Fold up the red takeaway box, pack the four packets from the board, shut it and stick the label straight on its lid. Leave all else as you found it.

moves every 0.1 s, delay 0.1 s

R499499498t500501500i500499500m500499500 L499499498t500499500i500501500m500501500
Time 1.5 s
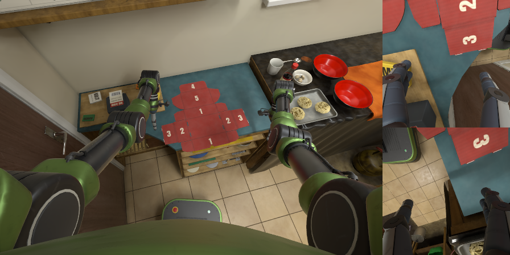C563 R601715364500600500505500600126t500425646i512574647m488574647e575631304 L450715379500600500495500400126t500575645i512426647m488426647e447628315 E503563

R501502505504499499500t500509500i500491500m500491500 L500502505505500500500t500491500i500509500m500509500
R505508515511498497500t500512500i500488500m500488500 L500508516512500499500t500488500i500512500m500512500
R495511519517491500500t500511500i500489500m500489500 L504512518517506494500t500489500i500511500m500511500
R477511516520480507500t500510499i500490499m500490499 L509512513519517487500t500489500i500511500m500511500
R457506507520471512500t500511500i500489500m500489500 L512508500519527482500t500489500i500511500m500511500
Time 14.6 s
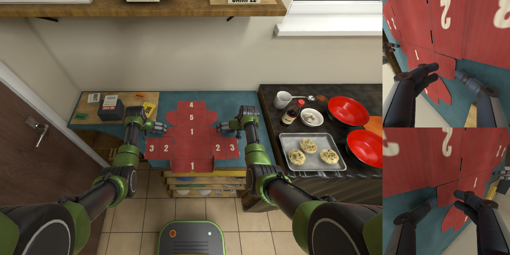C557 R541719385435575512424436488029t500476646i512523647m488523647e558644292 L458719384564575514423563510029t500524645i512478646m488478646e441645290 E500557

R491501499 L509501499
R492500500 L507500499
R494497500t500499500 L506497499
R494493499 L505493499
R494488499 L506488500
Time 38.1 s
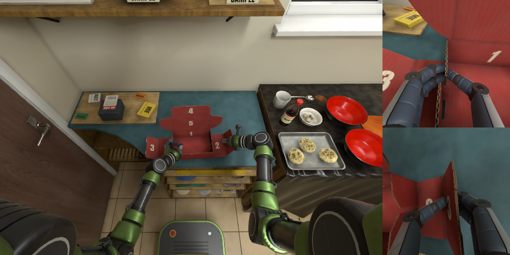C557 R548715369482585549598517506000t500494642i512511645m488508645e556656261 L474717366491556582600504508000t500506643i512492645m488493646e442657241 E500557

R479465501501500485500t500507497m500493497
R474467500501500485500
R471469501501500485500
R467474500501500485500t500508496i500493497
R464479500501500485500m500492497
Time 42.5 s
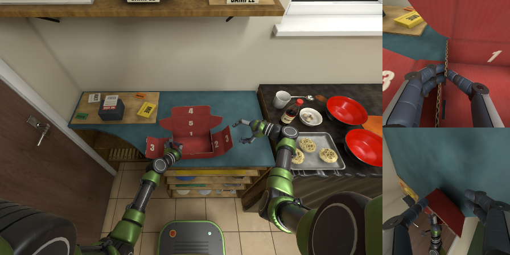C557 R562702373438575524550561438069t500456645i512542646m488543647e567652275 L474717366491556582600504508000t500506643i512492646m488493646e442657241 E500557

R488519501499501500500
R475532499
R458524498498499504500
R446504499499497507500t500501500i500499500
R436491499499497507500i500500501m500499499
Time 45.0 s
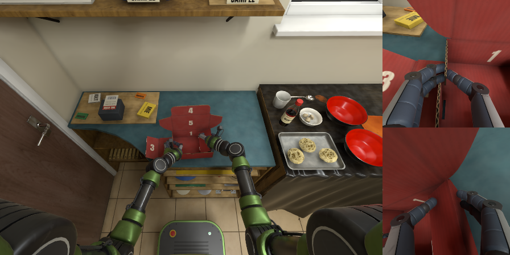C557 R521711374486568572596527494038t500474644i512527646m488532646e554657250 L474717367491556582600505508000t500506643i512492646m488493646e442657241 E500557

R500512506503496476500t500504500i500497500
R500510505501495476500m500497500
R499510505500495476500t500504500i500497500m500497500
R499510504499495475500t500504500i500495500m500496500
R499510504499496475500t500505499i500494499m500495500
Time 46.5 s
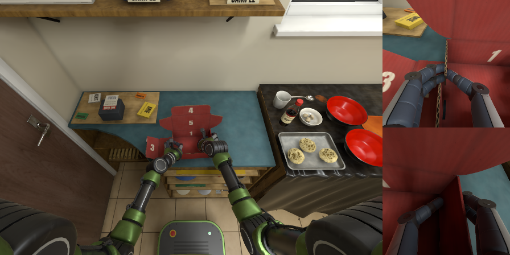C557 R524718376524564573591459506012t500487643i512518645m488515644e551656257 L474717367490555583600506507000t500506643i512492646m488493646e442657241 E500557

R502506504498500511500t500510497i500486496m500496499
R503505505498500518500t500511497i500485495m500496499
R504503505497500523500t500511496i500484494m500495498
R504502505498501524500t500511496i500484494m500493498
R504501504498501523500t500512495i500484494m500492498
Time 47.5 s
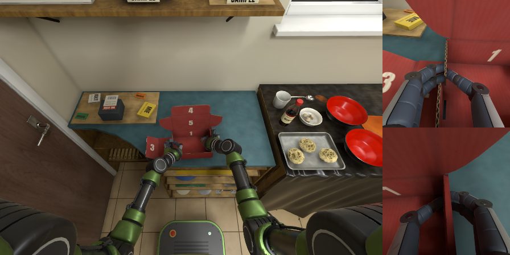C557 R525718376499571570600495506006t500489643i512512645m488512644e553657256 L474717367490556583600507507000t500506643i512492646m488493646e442657241 E500557

Rt500519491i500485494m500488495
R500500505501500501500t500520490i500484493m500487495
R500499505504500502500t500515494i500488496m500491497
R500498506509500503500t500510496i500491497m500494498
R500497506512500504500t500508497i500493498m500497499
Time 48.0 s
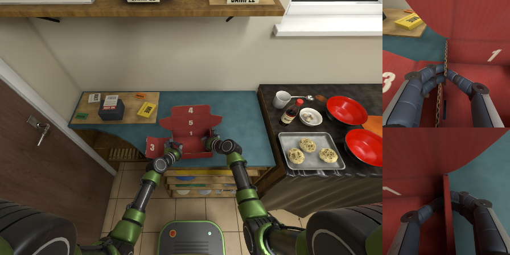C557 R524718376498569572600496506006t500489644i512512645m488512644e553657255 L474717367490556583600507507000t500506643i512492646m488493646e442657241 E500557

R500497506513500504500t500506498i500495499m500498500
R500500505510500503500t500505499i500496499
R501504505t500504499
R501508503t500503499i500496499m500498499
R501510503i500497499
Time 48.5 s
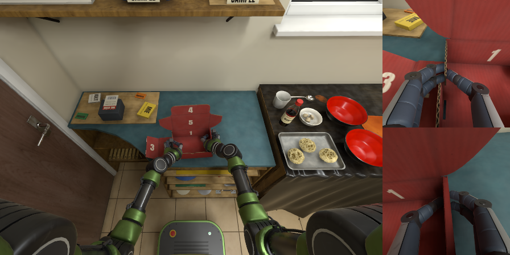C557 R524717378496561579600499506008t500488645i512513646m488513645e553657254 L474717367490556583600506508000t500506643i512492646m488493646e442657242 E500557

R501512503t500502499
R501514503t500503498i500498499m500501500
Rt500504499i500497499m500500501
hold
Rm500500501
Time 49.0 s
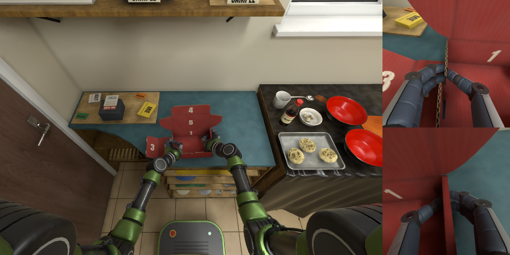C557 R525719378497562578600498505007t500490644i512513646m488514645e554657255 L474717368490556582600505508000t500506643i512492646m488493646e443657242 E500557

hold
Rm500499500
hold
hold
Rt500509496i500491497m500494498 Lt500478487i500522489m500521489
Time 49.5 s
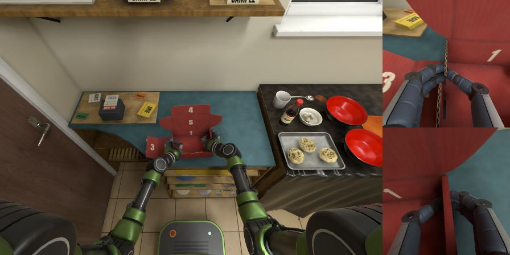C557 R525719378497562578600498505006t500490644i512513646m488514646e553657255 L474717368490555583600506508000t500506643i512492646m488493646e442657243 E500557

R500511503t500518491i500484494m500487495 L501511501t500482490i500517492m500516492
Rt500524485i500479490m500482491 L500505500t500494497i500506498m500506498
L500498499t500501500i500499500m500499500
Rt500523486i500479490m500482492 L500492499t500502500i500498500m500498500
R501511502 L500483500t500503500i500497500m500497499
L501464501t500504500i500496500m500496500
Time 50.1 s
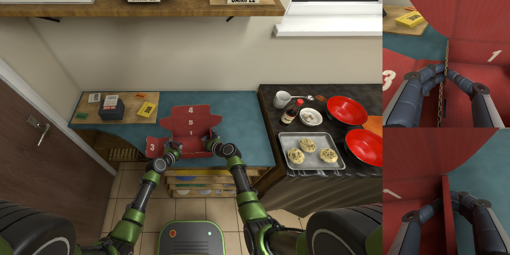C557 R525718377497563578600498505003t500492643i512512645m488512645e554657254 L474716366491556582600504508002t500509643i512490646m488490647e442657239 E500557

L498451501501500499500t500514501i500488500m500486500
L482457505492497491500i500488500
L462474509483493483500t500511501
L445491509476493476500t500505501
L438500506474496472500t500503501
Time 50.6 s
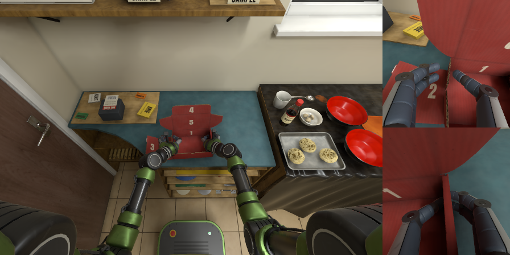C557 R525719377497563578600499505003t500492643i512512645m488512645e554657254 L467702367495563577599494511028t500523644i512478646m488477647e443657239 E500557

L435504500478504470500
L435507495484510469500
L441514488489513472500
L451520483493513477500
L468518485495509485500
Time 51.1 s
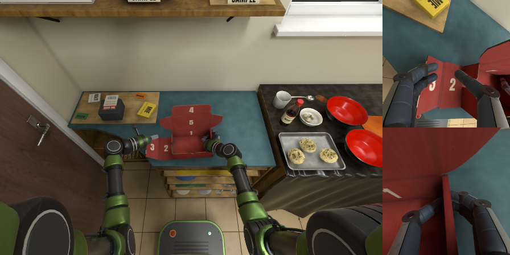C557 R525719377497563578600498505003t500492643i512512645m488512645e554657254 L443705365529577558591459510031t500525645i512477646m488476647e441657253 E500557

hold
hold
hold
hold
hold
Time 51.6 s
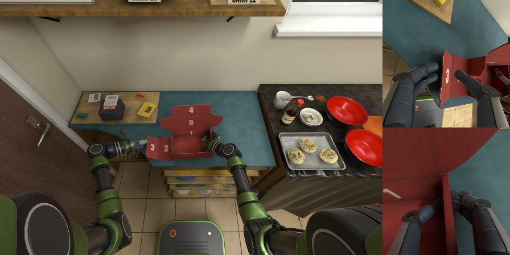C557 R525719377497563578600498505003t500492643i512512645m488512645e554657254 L437708361540575553586450506031t500525645i512477646m488476647e439656257 E500557

hold
L501502503
L502503504
L502503505
hold
hold
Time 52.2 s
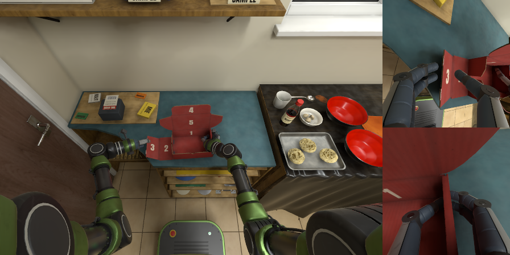C557 R525719377497563578600498505003t500492643i512512645m488512645e554657254 L437709362540575553586450506031t500525645i512477646m488476647e439656257 E500557

hold
L502503502
L504516502
L507529503500500501500t500496500i500503500m500504500
L515528503500499506500t500495500i500504500m500505500
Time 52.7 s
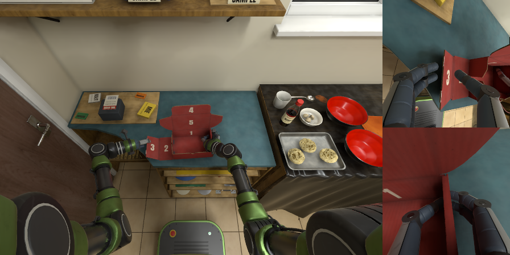C557 R525719377497563578600498505003t500492643i512512645m488512645e554657254 L438712362540575553587450506030t500524645i512477646m488477647e439656258 E500557

L523517503499499512500m500505500
L528506503499500516500t500495500i500504500m500505500
L528501503498500518500i500504500m500504500
L525502503498500519500t500498500i500501500m500501500
L522503503499500518500t500494498i500505499m500505499
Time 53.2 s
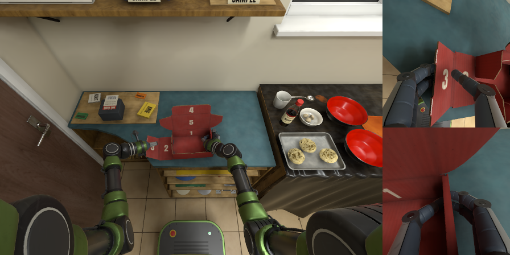C557 R525719377497563578600498505003t500492643i512512645m488512645e554657254 L447717363524582552595468507018t500518645i512482646m488483647e442657253 E500557

L515503502499500513500t500490496i500508497m500508497
L509501502500500507500
Lt500504502i500500501m500498501
Lt500503503i500496502m500499502
Lt500502503m500500502
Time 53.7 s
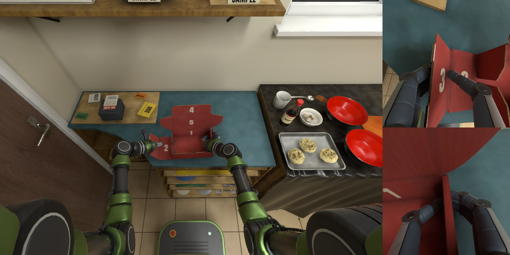C557 R525719377497563578600499505003t500492643i512512645m488512645e554657254 L450717363514584552598479507011t500513644i512484646m488487646e443657251 E500557

Lt500497501m500503501
Lt500496500m500504500
Lt500495500m500501500
Lt500495500
Lt500498500i500501500m500501500
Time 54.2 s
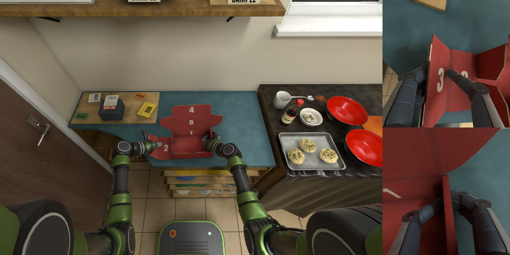C557 R525719377497563578600499505003t500492643i512512645m488512645e554657254 L450717363514584552598479507005t500508645i512482647m488489647e443657251 E500557

Lt500498498i500504499m500505498
Lt500494496i500508498m500509497
Lt500489494i500511496m500512495
Li500510496m500511495
Lt500490495m500511496
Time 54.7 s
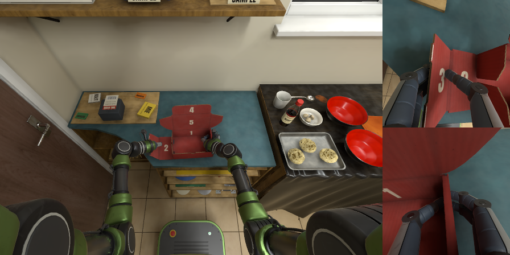C557 R525719377497563578600499505003t500492643i512512645m488512645e554657254 L450717363514584552598479507000t500505643i512486646m488492646e443657251 E500557

L501499501500500501500t500490495
L505489502499500505500i500508497m500511496
L509477502499500510500
L516468503499500513500m500511495
L521465503499500515500
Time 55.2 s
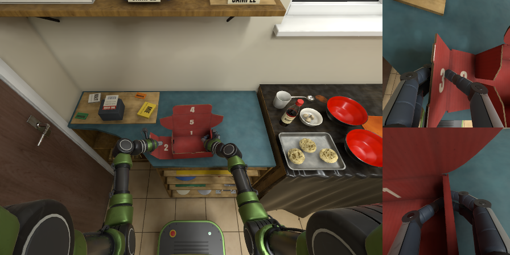C557 R525719377497563578600499505003t500492643i512512645m488512645e554657254 L452712363507586551599487507000t500505643i512487645m488492646e444657249 E500557

L527467503499500515500
L530470503499500515500
L535475504499500515500i500505498m500513494
L538479504499500515500
L541484504499500514500
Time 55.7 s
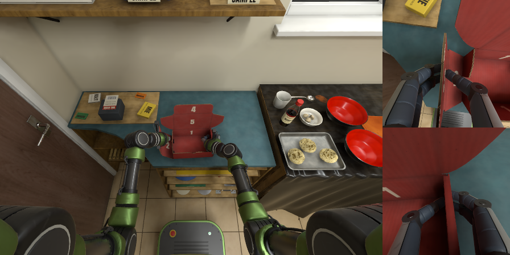C557 R525719377497563578600499505003t500492643i512512645m488512645e554657254 L463700364489586550599509507000t500505643i512489645m488491646e444657250 E500557

L540488504499500513500
L530493503499500509500
L516497502t500492496i500503499m500510496
L495502501500500494500t500497499i500501500m500504499
L477505500501500485500t500501500i500499500m500499500
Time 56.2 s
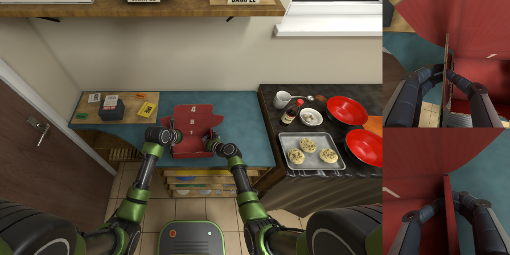C557 R525719377497563578600499505003t500492643i512512645m488512645e553657254 L472697365480585549598520507000t500505644i512489645m488490647e446657254 E500557

L463509499501500479500t500502500i500498500m500498500
L457511498502499476500t500503500i500496500m500497500
L455505498502499476500t500504499i500495500m500497499
L456497499502499476500t500515501i500487501m500488500
L460488502500498476500t500524502i500479502m500481500
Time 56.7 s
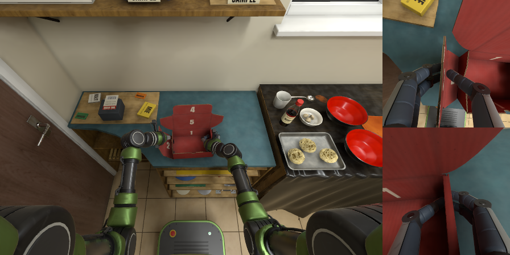C557 R525719377497563578600499505003t500492643i512512645m488512645e554657254 L457699363506586551599489507012t500512644i512482645m488484646e444657249 E500557

L465486504497496477500t500529502i500473501m500475500
L469490507495493478500t500524501i500478501m500479500
L472497508492492479500i500489500
L473503509491491479500i500497500
L475505509490491479500
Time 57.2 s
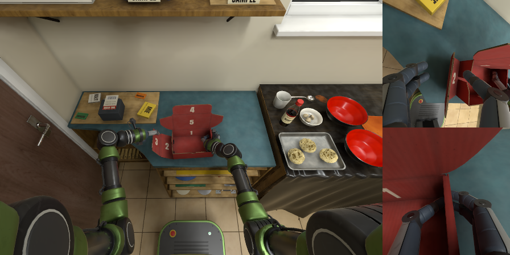C557 R525719377497563578600498505003t500492643i512512645m488512645e554657254 L445696365529584547590459517069t500543646i512457647m488458647e441656255 E500557

L478506507490490479500
L483507505489490480500
L489507503488489481500
R500511501505499502500 L493507502487489482500
L496507501486489483500
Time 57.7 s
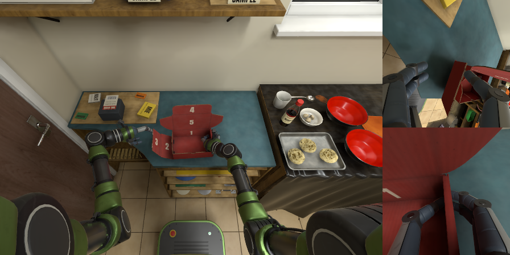C557 R525719377497563578600498505003t500492643i512512645m488512645e554657254 L438698366546579540572440536070t500544646i512457647m488458647e437656261 E500557

L497508500486489483500
L498508499486489483500
L497508499486489483500
L498508499486489483500
L498508499486489483500
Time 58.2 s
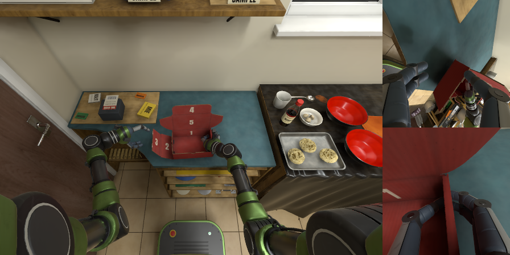C557 R525719377497563578600499505003t500492643i512512645m488512645e554657254 L437700365559574533549435558070t500544646i512457647m488458647e436655263 E500557

L499507500490492488500
hold
hold
hold
hold
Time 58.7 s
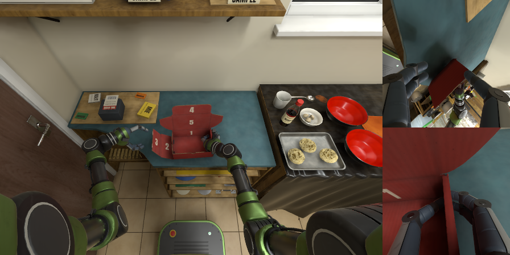C557 R525719377497563578600499505003t500492643i512512645m488512645e554657254 L437702365565570531538435566070t500544646i512457647m488458647e435655263 E500557

L514519501499499500500
L528533501
L545526502
L556504504
L564489506
L568488507501500501500
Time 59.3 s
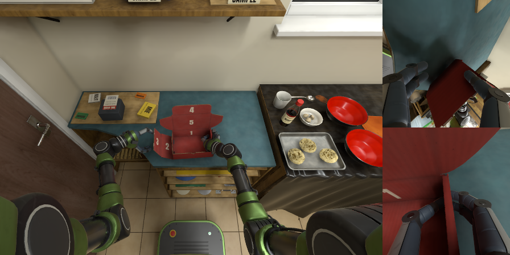C557 R525719377497563578600498505003t500492643i512512645m488512645e554657254 L450708365565570531537436567070t500544646i512457647m488457647e440656260 E500557

L561492507506501505500t500496500i500503500m500503500
L551496506511503509500t500491499i500507499m500507499
L540498505516504513500t500481497i500514498m500514498
L532500504517505516500t500471493i500523496m500523496
L523501504517505517500t500504501i500499501m500498501
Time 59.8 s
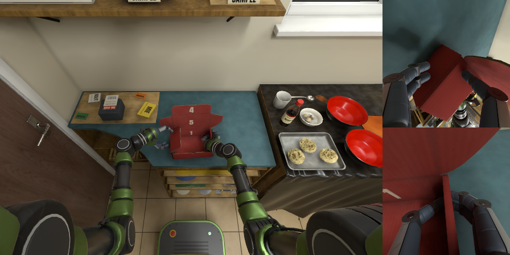C557 R525719377498562578600498505003t500492643i512512645m488512645e554657254 L471705368558572537546433558048t500532644i512466646m488467646e443657254 E500557

L517503503517505518500t500514502
L514505504517504518500t500522504i500488502m500493502
L512507504517504518500t500509501i500499500m500502501
L509507503516503519500t500494500i500505500m500505500
L508507503515503519500t500488498i500507499m500508499
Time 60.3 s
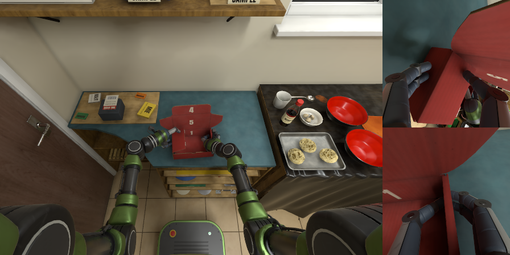C557 R525719378498562578600498504003t500492643i512512645m488513645e554657254 L476706369542575552566436539063t500542646i512464647m488458647e444657249 E500557

L507507504515502520500t500488498
L506508504514501520500
L505509504514500520500t500496500
L505510504514500521500m500507500
L503511505512501522500t500498500i500502500m500508500
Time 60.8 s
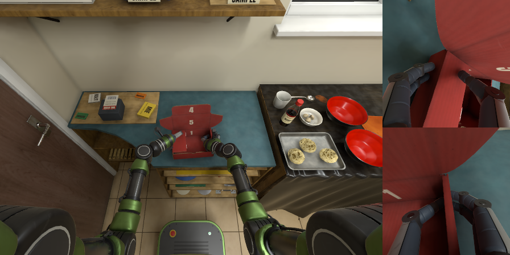C557 R525719378498562578600498504003t500492643i512512645m488513645e554657254 L478708370523572566583450526048t500530644i512470646m488461646e444657245 E500557

L502512505510501523500t500497500i500503500m500508500
L501512505508502523500t500497500
L500513505507502524500t500497500i500503500
L500511505504503524500t500497500i500503500m500505500
L500510505500504525500t500496500i500503500m500504500
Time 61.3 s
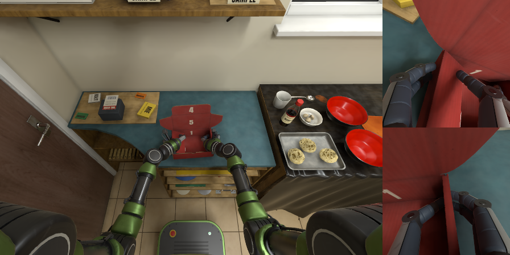C557 R525719378498562578600498504003t500492643i512512645m488512645e554657254 L478712371502566575595476519039t500527644i512473646m488468646e444657245 E500557

L500509505497504525500i500503500m500504500
L500509504496504525500t500496500i500504500m500504500
L500509504495504524500t500496499i500505499m500504499
L500509504495504524500t500495499i500507499m500505499
L500509503495505525500t500495499i500508499m500505499
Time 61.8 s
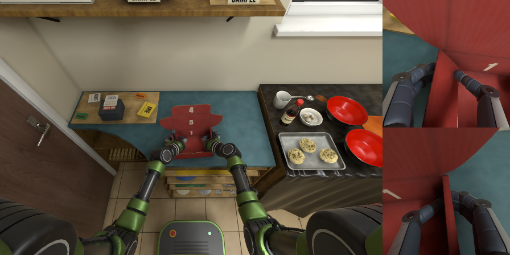C557 R525719378498562578600497504003t500492643i512512645m488512645e554657254 L477715372484566573599509513030t500522644i512476646m488474646e445657250 E500557

L500509503495504524500t500495499i500509498m500505499
L496510503495503521500t500495499i500511497m500505499
L493512502494501517500t500495499i500512497m500504499
L492511502495500511500t500495499i500514496m500504499
Lt500494499i500513497m500504499
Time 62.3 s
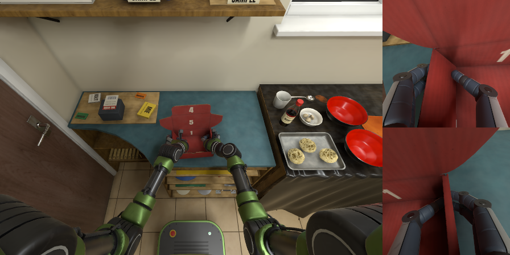C557 R525719378498562578600498504003t500492643i512512645m488512645e553657255 L475717373468564570592538508020t500517643i512478646m488480645e447657255 E500557

Lt500494499i500512497m500504499
Lt500493498i500511497m500504499
Lt500492498i500512496m500504499
L499504501499500499500i500513496m500504499
L498504502499500492500t500491498i500514496m500504500
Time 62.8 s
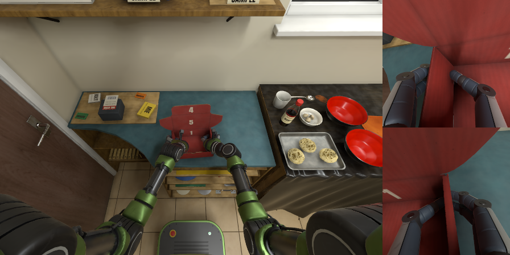C557 R525719378498562578600497505003t500492643i512512645m488512645e553657254 L475718373466564569591541508013t500514642i512482645m488486643e447657255 E500557

L497504503500500485500t500490497i500516495m500504499
L497503504501500479500t500489497i500517495m500505499
L497502503501500476500t500488496i500517494m500507498
L497500503502500477500t500488495i500517494
L497499503502500479500t500487494i500517494m500509497
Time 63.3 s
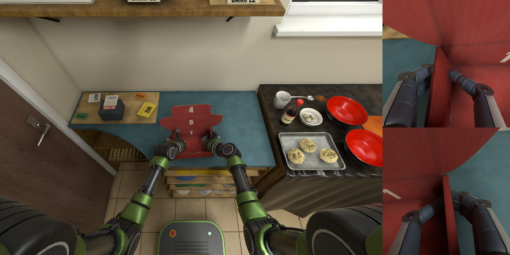C557 R525719378498562578600497504003t500492643i512512645m488512645e553657255 L475718373481569569598520508009t500512643i512485645m488487644e445657252 E500557

L498499503501500486500t500485494i500517494m500510497
L499499503501500492500
Lt500483492m500511495
Lt500482491i500516494m500512495
hold
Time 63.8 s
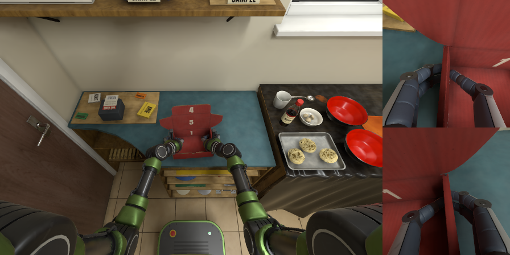C557 R525719378498562578600498504003t500492643i512512645m488512645e554657254 L474718373491571570600505508007t500512643i512488645m488488643e445657251 E500557

Lt500480490i500517493m500514494
L500500504503500499500t500483492i500515494m500511496
L500498504507500498500t500488495i500511496m500507497
L500497505511500498500t500492497i500508498m500504499
L500496506513500498500t500494498i500506498m500503499
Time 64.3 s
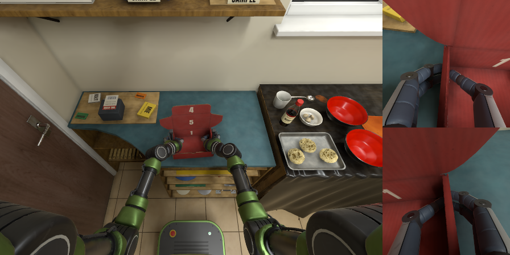C557 R525719378498562578600498504003t500492643i512512645m488512645e554657254 L474718373492568573600503508007t500512643i512488645m488488643e444657249 E500557

R499511499 L500498506512500498500t500495499i500505499m500502500
L499502505t500497499
L499506504i500504498
L500509503t500498500i500504499m500503499
L500511503503500500500t500499500m500502499
